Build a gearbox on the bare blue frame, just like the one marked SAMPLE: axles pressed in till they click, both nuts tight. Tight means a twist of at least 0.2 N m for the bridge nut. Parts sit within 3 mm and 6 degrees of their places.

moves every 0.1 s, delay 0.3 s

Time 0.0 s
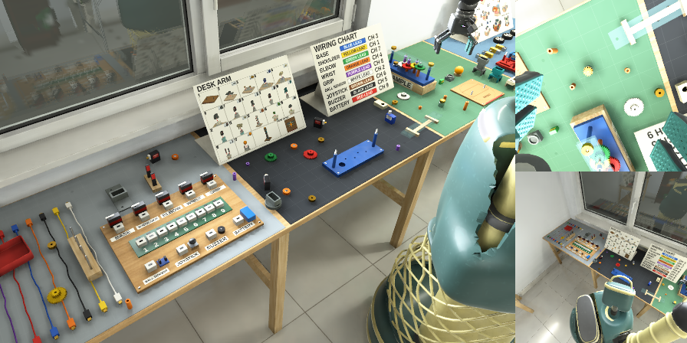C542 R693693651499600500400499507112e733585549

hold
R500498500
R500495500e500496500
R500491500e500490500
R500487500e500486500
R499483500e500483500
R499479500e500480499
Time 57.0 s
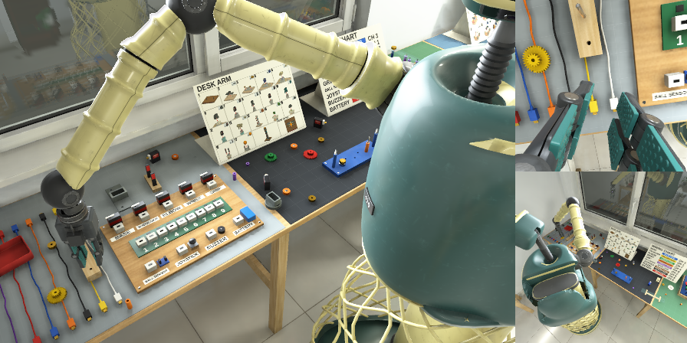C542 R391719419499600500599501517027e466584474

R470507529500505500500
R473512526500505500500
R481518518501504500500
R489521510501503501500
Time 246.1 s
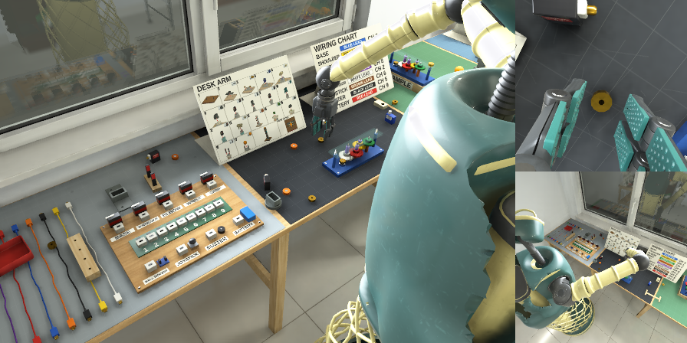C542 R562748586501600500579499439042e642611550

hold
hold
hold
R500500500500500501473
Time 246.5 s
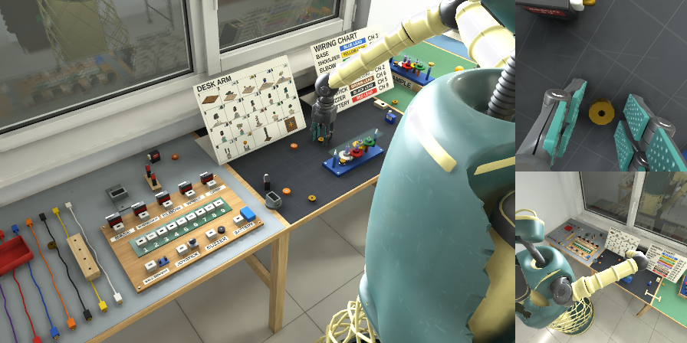C542 R562754586501600500579499439042e641613551

hold
R500500500500500500500
hold
hold
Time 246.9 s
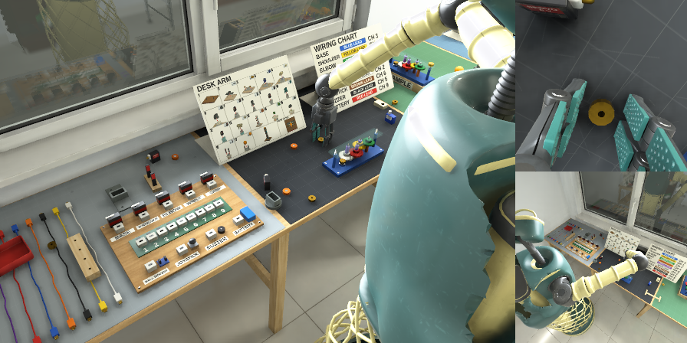C542 R562754586500600500579500439038e641613551

hold
hold
R500499500500500500490
hold
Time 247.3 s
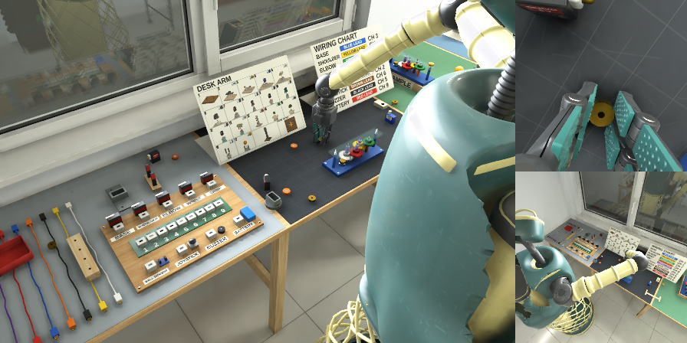C542 R562754586500600500579500439021e641613551

hold
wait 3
R499490500e504494499
R499478500e509487498
R500466499500498500500e511480497
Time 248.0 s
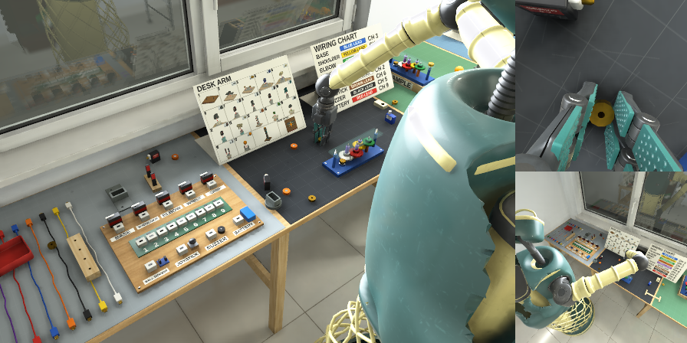C542 R562754587500600500579500439021e641613551

R501461498500494499500e513475495
R500460495500489499500
R501465490499485500500
R502470484499483500500
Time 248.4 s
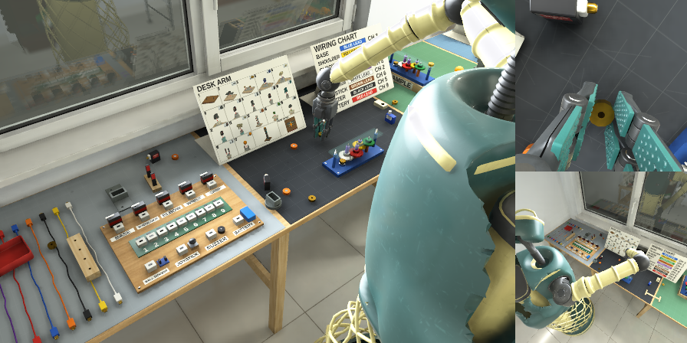C542 R562743586500600500581500441021e645605550

R504475477500482500500
R504481472500482500500e514484495
R504487468499483499500e513489496
R504493466499483499500e509490496
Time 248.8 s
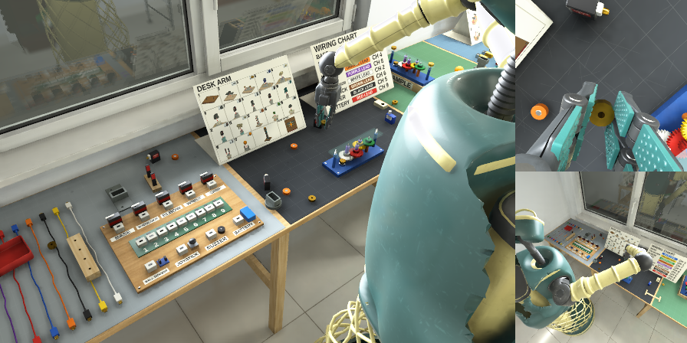C542 R562728581500600500592500461021e652595547

R504496466500482500500e508493497
R505499465500482500500
R505501464499483500500
R505503465499483500500
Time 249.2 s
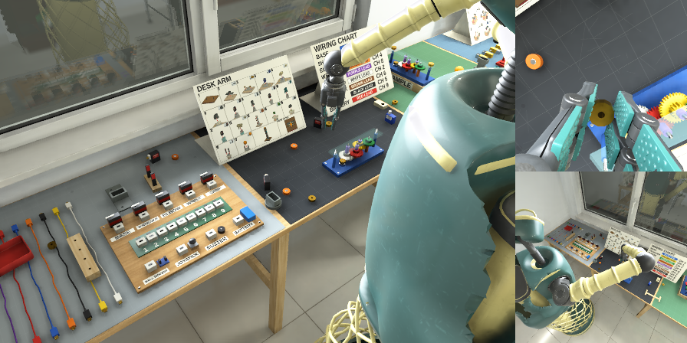C542 R564723567500600501599500487021e656590545

R504505468499484500500e502499499
R503507473499486500500e500503501
R503509480500489500500e498503501
R501509489500493500500e497504502
